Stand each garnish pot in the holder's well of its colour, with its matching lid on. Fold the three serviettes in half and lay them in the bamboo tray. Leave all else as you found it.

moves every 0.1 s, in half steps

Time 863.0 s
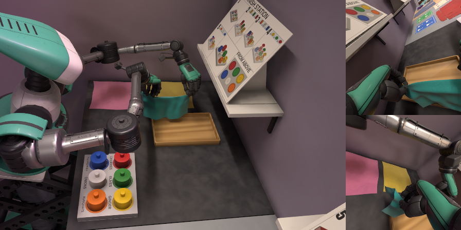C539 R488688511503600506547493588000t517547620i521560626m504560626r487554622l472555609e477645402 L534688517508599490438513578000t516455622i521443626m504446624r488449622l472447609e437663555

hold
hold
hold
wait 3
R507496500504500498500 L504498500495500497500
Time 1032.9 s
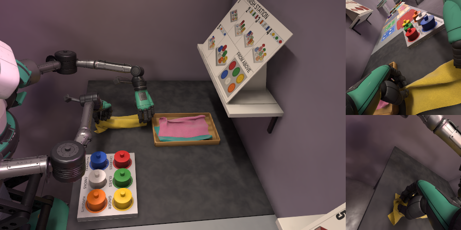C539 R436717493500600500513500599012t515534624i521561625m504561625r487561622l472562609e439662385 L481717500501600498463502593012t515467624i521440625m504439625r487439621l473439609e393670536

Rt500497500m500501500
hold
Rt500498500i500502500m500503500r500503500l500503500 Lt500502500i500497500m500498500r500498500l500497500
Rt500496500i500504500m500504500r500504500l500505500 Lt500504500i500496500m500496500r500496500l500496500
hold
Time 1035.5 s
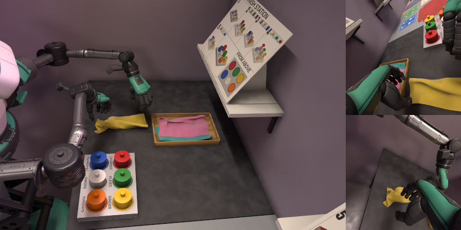C539 R437695478500600501531499595043t515518624i521576626m504576625r487576622l473578609e442650370 L477701506501600498430502572049t515485625i521421625m504421626r487421622l473418609e380663542

R510480434497520501500 L481498507500468500500t500502500i500499500m500499500r500498500l500499500
R509482431500520500500t500498500i500502500m500502500r500502500l500502500 L483500501500468500500t500507500i500494500m500493500r500493500l500494500
R510484429500522500500t500498500i500502500r500502500l500502500 L485500498500468500500t500501500i500498500m500498500r500498500l500499500
R513488428497522501500m500501500 L485502498500466500500t500506500i500493500m500493500r500494500l501497500
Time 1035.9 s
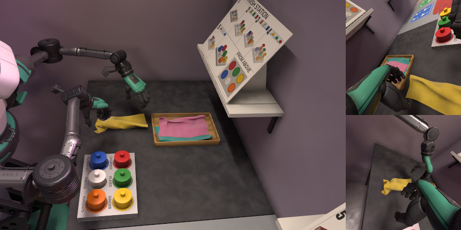C539 R439691464500600501545499589048t515515624i521578626m504579625r487579622l472581609e442647357 L474701507501600499416502553059t515490625i521416625m504416626r487415622l472413610e373662544

R512490430497522501500 L483506497500466500500t500502500i500498500m500498500r500498500l500499500
R511492432497522501500 L483508497500468500500t500508500i500493500m500493500r500493500l500493498
R513492433499522502500 L483508497500468500500t500503500i500497500m500497500r500497500l500497499
R514494434499522502500 L485510498501468498500t500508500i500492500m500492500r500492500l500493497
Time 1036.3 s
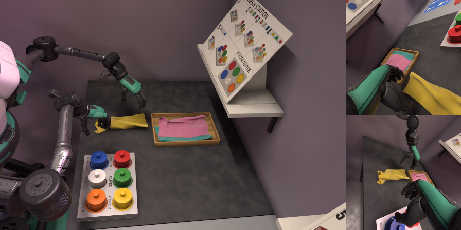C539 R442689449500600500559500581049t515515624i521579626m504579625r487580622l472582609e439646344 L471702506502600499405502532071t514496625i521410626m504410626r487410622l472408608e368660546

R514496434498522499500 L486512496501468498500t500504500i500497500m500496500r500497500l500497499
R513496433498522499500 L484514495500468500500t501508500i500492500m500492500r500492500l500493497
R514496434498522499500 L484516495500468500500t501504500i500496500m500496500r500496500l500497499
R514496434499522502500 L483520497500466500500t500508499i500494500m500492499r500491499l500494497
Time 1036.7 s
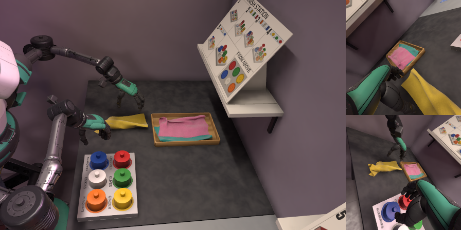C539 R445689435501600500571499570049t515515624i521579626m504579625r487580622l472582609e435646332 L467705506502600500400502509086t515504625i521402626m504403626r487402622l472402606e365660546

R516498435499520502500 L484520495500468500500t500504500m500496500r500496499l500497498
R513498447499516502500 L487516494500474500500t500507498i500493498m500492499r500492500l500494497
R508500463498512499500 L491512495500482500500m500495500
R504500481498508499500 L496508500t500503499
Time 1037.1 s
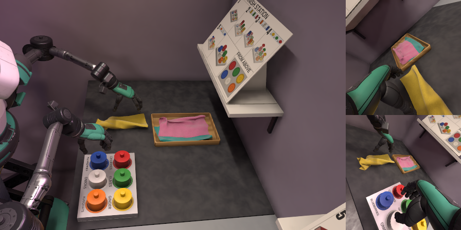C539 R447688424500600500579500561049t515515624i521579626m504579625r487580622l472582609e430647323 L465709505502600500401502489096t515511623i521396624m504395625r487394622l473398603e365660546

L497502501500498500500
hold
L500498500
hold
hold
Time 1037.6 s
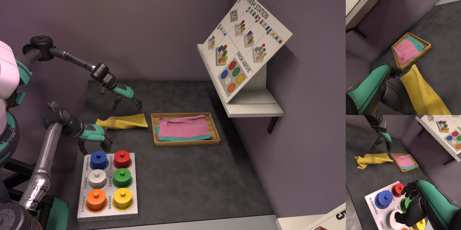C539 R447688423500600500580500559049t515515624i521579626m504579625r487580622l472582609e430647323 L465709505502600500401502489096t515512623i521394624m504394625r487393622l472396603e365660546

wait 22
L503506507500494500500
L508514514500490500500
L511524521500486500500
L513532522500484500500
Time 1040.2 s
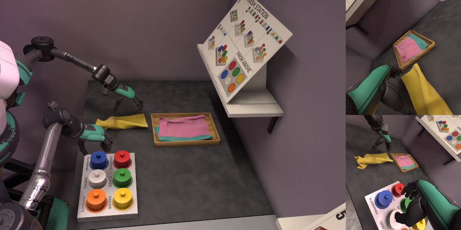C539 R447688423500600500580500559049t515515624i521579626m504579625r487580622l472582609e430647323 L466712507502600500402502482096t515512623i521394624m504394625r487393622l472396603e366661546

L510538518500484500500e513504498
L507538511500488500500
L505530508
L501522503500496500500
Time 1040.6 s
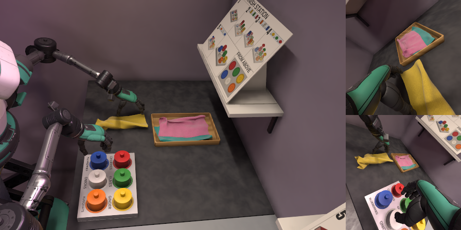C539 R447688423500600500580500559049t515515624i521579626m504579625r487580622l472582609e430647323 L468720510502600500403502474096t515512623i521394624m504394625r487393622l472396603e368662545

L500510500
L500504500
hold
hold
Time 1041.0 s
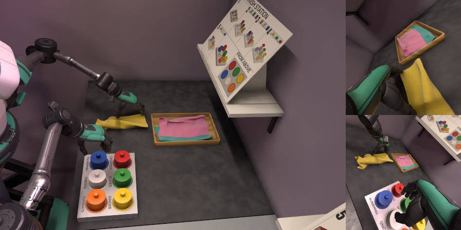C539 R447688423500600500580500559049t515515624i521579626m504579625r487580622l472582609e430647323 L468721510502600500404502473096t515512623i521394624m504394625r487393622l472396603e368663545

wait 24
L500508500
L500518500
L500520500
L500516500
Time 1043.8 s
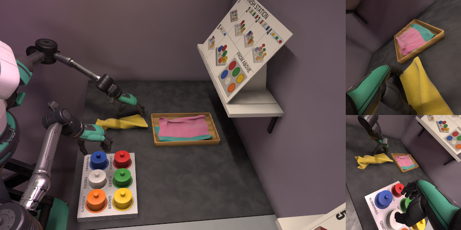C539 R447688423500600500580500559049t515515624i521579626m504579625r487580622l472582609e430647323 L468724510502600500404502473096t515512623i521394624m504394625r487393622l472396603e368664545

L500512500
L497510501
L497512505
L495512511
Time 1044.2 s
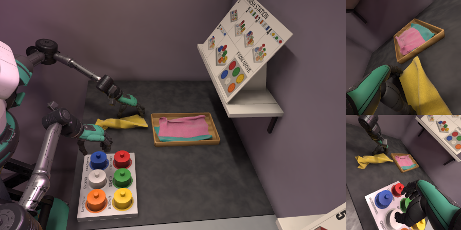C539 R447688423500600500580500559049t515515624i521579626m504579625r487580622l472582609e430647323 L468725510502600500404502473096t515513623i521394624m504394625r487393622l472396603e369664545

L492510516
L491510523
R499498502 L491510527
L490510532t494498500
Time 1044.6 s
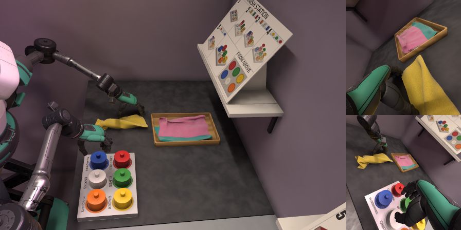C539 R447688423500600500580500559049t515515624i521579626m504579625r487580622l472582609e430647323 L467725513502600499404501473096t522514623i521394624m504394625r487393622l472396603e367663546

L489510533t491497501
L488508535t490496501
L490508536t489495500
L491508534t488495500
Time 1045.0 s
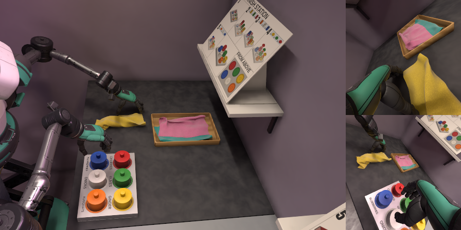C539 R447688423500600500580500559049t515515624i521579626m504579625r487580622l472582609e430647323 L466725519502600499404501472096t520515622i521394624m504394625r487393622l472396603e363662546

L493508524t488494500m499500500
hold
Lt492495500
Lt492495500
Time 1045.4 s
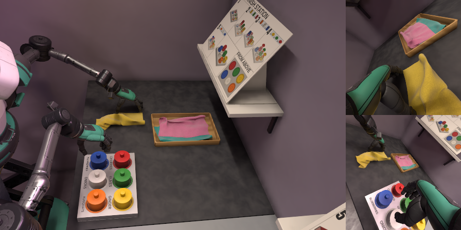C539 R447688423500600500580500559049t515515624i521579626m504579625r487580622l472582609e430647323 L465725521502600500404501473096t514512622i521394624m504393625r487393622l472396603e362661546

Lt493494501
Lt495495501
Lt496494501m500501500
Lt496495500
Lt496496500
Lt497497500
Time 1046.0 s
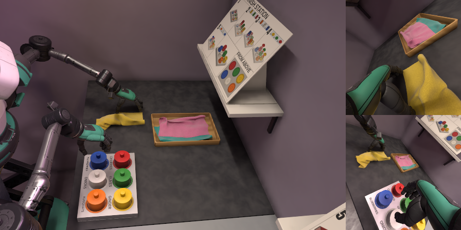C539 R447688423500600500580500560049t515515624i521579626m504579625r487580622l472582609e430647323 L465725521501600500404501473096t513510623i521394624m504393625r487393622l472396603e362661546

hold
hold
L500508504t498497500
hold
Lm500501501
Lt499497501
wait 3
Lt500496500
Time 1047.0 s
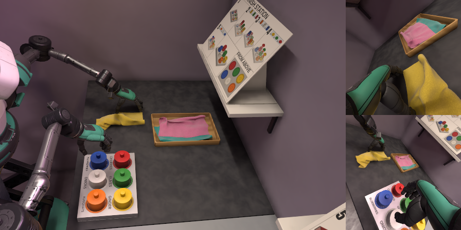C539 R447688423500600500580500559049t515515624i521579626m504579625r487580622l472582609e430647323 L465725522502600500404502473096t514511622i521394624m504394626r487393622l472396603e362661546

hold
Lt500497501
Lt500496502
Lm499500500
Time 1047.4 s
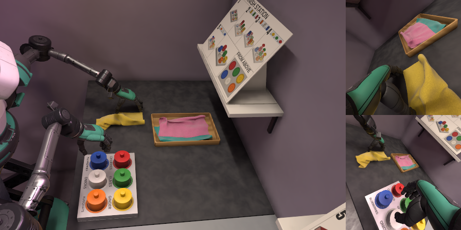C539 R447688423500600500580500559049t515515624i521579626m504579625r487580622l472582609e430647323 L465725522502600500404502473096t514511623i521394624m504394626r487393622l472396603e362661546

hold
Lt501497500
hold
hold
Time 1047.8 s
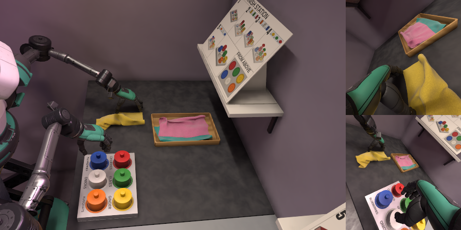C539 R447688423500600500580500559049t515515624i521579626m504579625r487580622l472582609e430647323 L465725522502600500404502473096t515511622i521394624m504394625r487393622l472396603e362661546

hold
L501488503503506499500t501495501i500502501m500503499r500503500l500501500
L501468503504512498500t501493502i500504501m500506499r500505500l500502501
L504458500502520497500t500496503i500504502m500505500
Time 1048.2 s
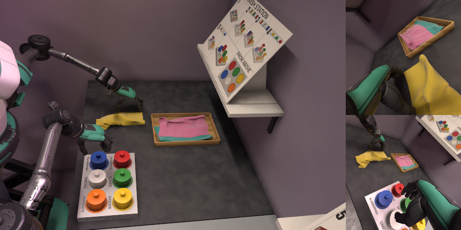C539 R447688423500600500580500559049t515515624i521579626m504579625r487580622l472582609e430647323 L465721522503600501402503479093t516506624i521397625m504398625r487397622l473400605e361660546

L504462498501526498500t500498502i500505501m500505501r500505500l499502501
L506470494500530500500
L510476492500532500500t500498500m500503500r500501500l499502501
L513480489500532500500t500497500i500503500m500503500r500503500
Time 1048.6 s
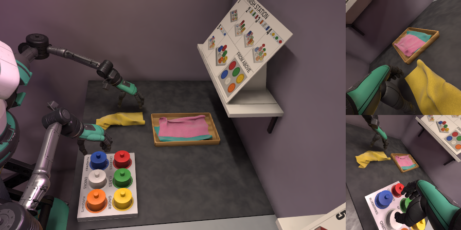C539 R447688423500600500580500559049t515515624i521579626m504579625r487580622l472582609e430647323 L467715521503600501400503501087t515504625i521401626m504402625r487400622l472404607e360659546

L513482487500532500500i500504500m500504500r500504500l500501501
L512484484500532500500t500498499i500504500m500504500
L513488482500532500500t500498500i500504500m500505500r500504500l500502501
L513492482500532500500t499497500i500504500m500504500r500504500l500502501
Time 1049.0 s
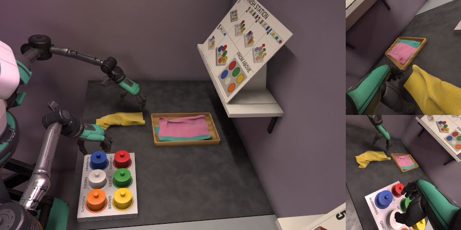C539 R447688423500600500580500559049t515515624i521579626m504579625r487580622l472582609e430647323 L470712517503600500403503524079t516501625i521407626m504407625r487405622l472406607e362660546

L513494482499532502500t499496500i500504500m500505500r500504500l500502501
L512496484499532502500i500504500m500504500r500504500l500503501
L513498482500532500500i500504500m500505500r500504500l500504501
L512500484500532500500t500497500i500504500r500504500
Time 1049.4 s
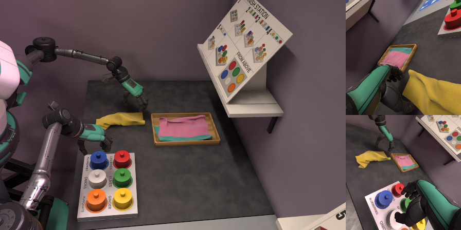C539 R447688423500600500580500559049t515515624i521579626m504579625r487580622l472582609e430647323 L472712514503600499411503546070t515497625i521412626m504413625r487410622l472410609e367661546

L512500484500532500500t500497500i500504500m500505500r500504500l500505501
L511500481500532500500t500497500i500504500r500504500l500504500e529504494
L511502481500532500500t500494500i500504500m500505500r500505500l500505500
L511502481500530500500t500497500i500504500r500505500
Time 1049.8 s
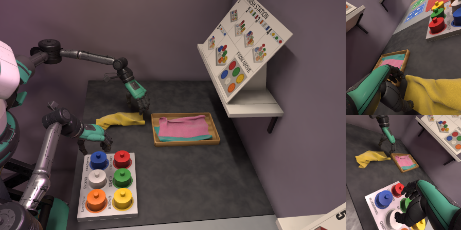C539 R447688423500600500580500559049t515515624i521579626m504579625r487580622l472582609e430647323 L475712510503600499424503565060t515492625i521417626m504418625r487416622l472416609e373663544

L511504481500530500500t500495500i500505500m500505500r500505500l500504500
L512502479500532500500i500504500r500505500
L513504478500532500500t500494500i500505500m500505500r500505500l500504500
L512506477500532500500t500496500r500504500l500503500
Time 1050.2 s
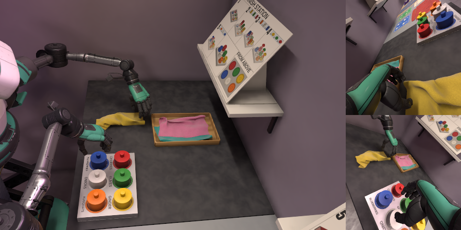C539 R447688423500600500580500559049t515515624i521579626m504579625r487580622l472582609e430647323 L477713506503600498441503581049t515487625i521423626m504423625r487422622l472420609e381665542

L511506478500532500500t500496500i500505500m500504500r500505500l500504500
L512508477500532500500t500496500l500503500
L512508477500530500500t500495500i500503500m500503500r500503500l500503500
L510508480502524501500t500495500i500502500
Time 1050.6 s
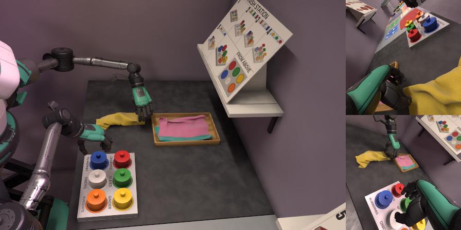C539 R447688423500600500580500559049t515515624i521579626m504579625r487580622l472582609e430647323 L480715501502600498460503592040t515482625i521427626m504427625r487426622l472424609e388668538

L507504488500516500500t500498500i500502500
L504502493500508500500t501492498i500505499m500503499
Lt500498500i500500499m500500499
Li500499500m500499500
